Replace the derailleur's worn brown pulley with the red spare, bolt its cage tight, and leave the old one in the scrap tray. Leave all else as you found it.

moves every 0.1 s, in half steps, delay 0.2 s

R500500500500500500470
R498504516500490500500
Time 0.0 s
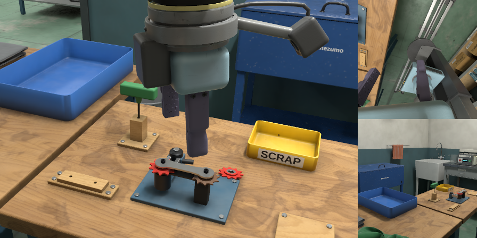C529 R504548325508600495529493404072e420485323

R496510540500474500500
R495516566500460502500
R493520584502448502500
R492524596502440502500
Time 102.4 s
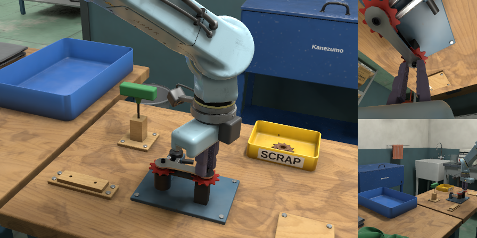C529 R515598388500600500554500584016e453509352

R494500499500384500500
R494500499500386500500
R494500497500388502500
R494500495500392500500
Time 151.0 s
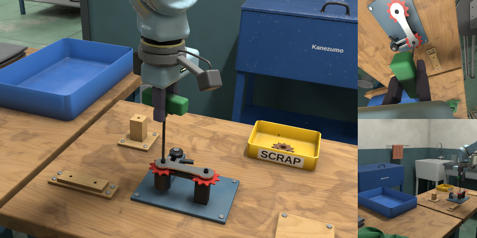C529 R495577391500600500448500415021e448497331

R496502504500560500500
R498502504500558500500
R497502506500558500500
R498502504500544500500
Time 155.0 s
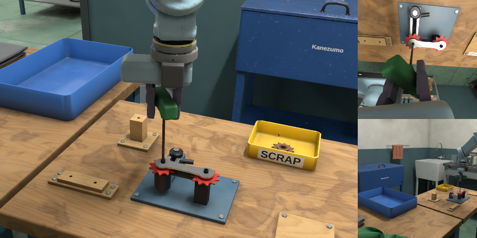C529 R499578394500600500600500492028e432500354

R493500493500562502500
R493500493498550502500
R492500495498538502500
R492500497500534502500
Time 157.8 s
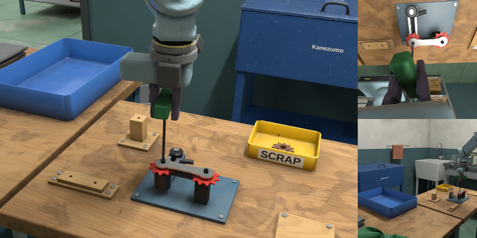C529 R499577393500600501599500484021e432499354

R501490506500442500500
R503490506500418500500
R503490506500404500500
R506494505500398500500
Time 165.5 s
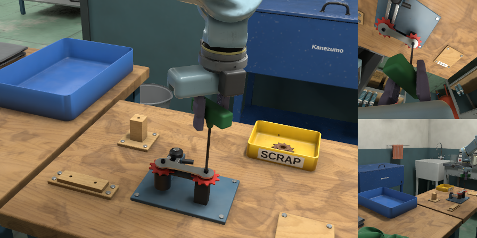C529 R517578388500600500594500535025e445506354

R498500496500528500500
R498500496500528500500
R498500496500528500500
R498500496500528500500
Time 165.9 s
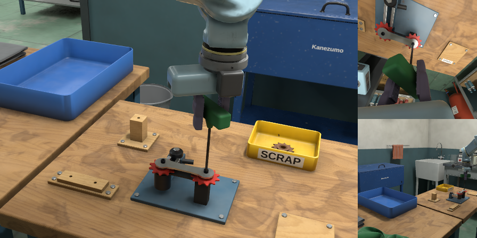C529 R517578388500600500597500523026e445506355

R498500496500528500500
R498500496500528500500
R498500496500528500500
R496500496500532500500
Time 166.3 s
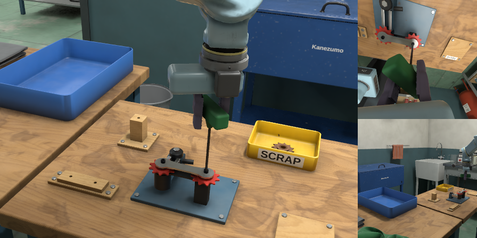C529 R517578388500600500599500511026e444506356

R497500494502542500500
R497500494502554502500
R497500494500560502500
R495500493500562502500
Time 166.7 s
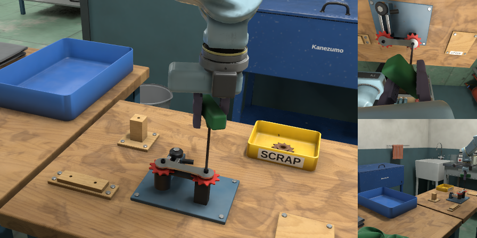C529 R517578387501600501600499494026e443506357

R495500493500562500500
R493500493500562500500
R493502493500562502500
R492502495500562502500
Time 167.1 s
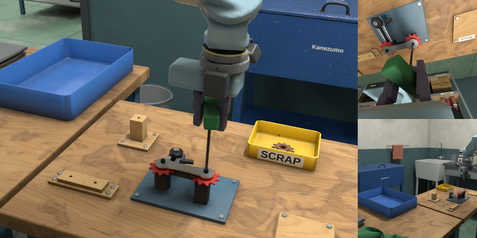C529 R517578386501600500591499459027e442507359

R492500495500562502500
R490500497500562502500
R490500497500564500500
R488500497500564500500
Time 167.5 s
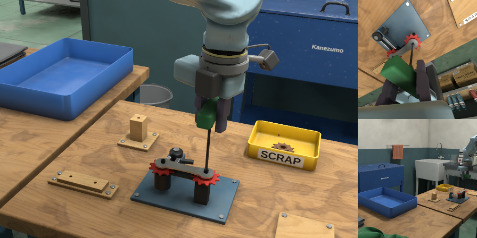C529 R517578385501600500571500429028e440508362

R488502499500564502500
R490502501500562502500
R490500503500546502500
R498498502500484500500
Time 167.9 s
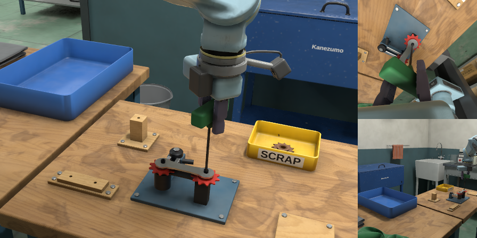C529 R516578384501600500541500409032e438510365

hold
hold
hold
hold
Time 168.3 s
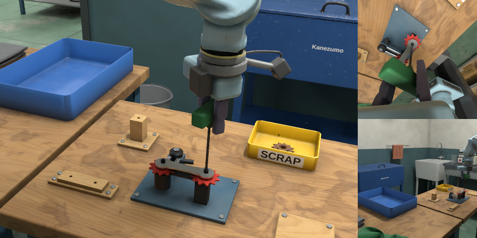C529 R516578384501600500545499411032e438510365

R500498502502476500500
R502498504502442500500
R504498504500426500500
R506498505500430500500
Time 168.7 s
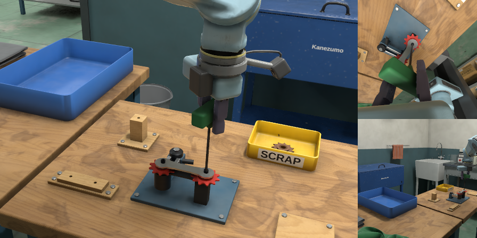C529 R516578384501600500551499414031e438509364

R504498500500458500500
hold
R502498496500500498500
hold
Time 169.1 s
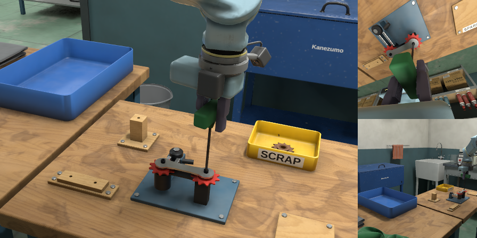C529 R517578386500600501585500447021e441508360

hold
R502494498
R502490496
R502484498498498498500
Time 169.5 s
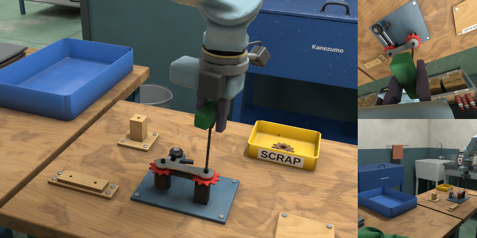C529 R517578386500600502585501447021e441507360

R495478510498480498500
R485476531500460500500
R470484555500442500500
R460498576500430500500
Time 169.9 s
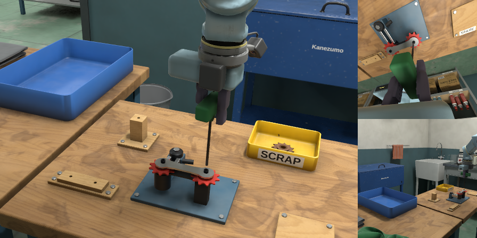C529 R516574387501600501590499456021e440506359

R452504587500428500500
R450504587500428500500
R448504587500428500500
R448504587500428500500
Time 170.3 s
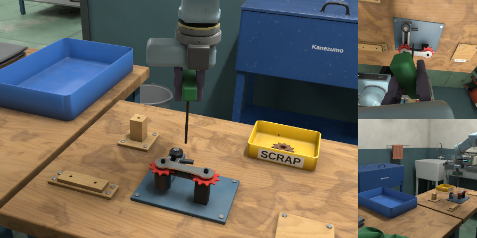C529 R507573404501600501600499507021e438507361

R449504583500428500500
R449506583500428500500
R449508583500430500500
R453512583500430500500
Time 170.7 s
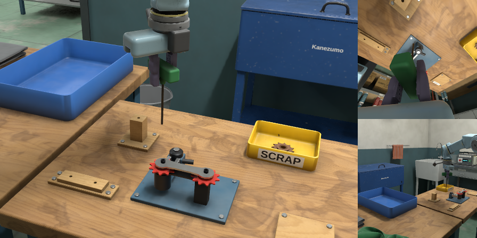C529 R495574423500600501581499559021e436510366

R462514570500440500500
R472514555500452500500
R485506529502474500500
hold
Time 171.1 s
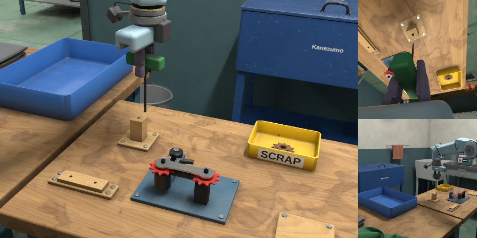C529 R486577439500600500543500590021e437517374

hold
R500500500
R498502500498500500500
R490510497498496500500
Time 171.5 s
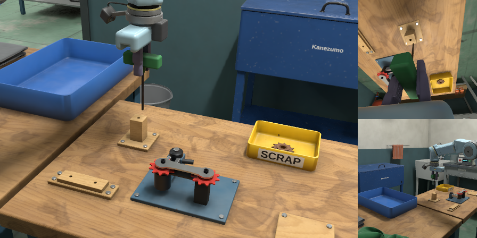C529 R485577442499600501536499593021e437519375

R485518494498494500500
R489518495498494500500
R496512498
R502508498
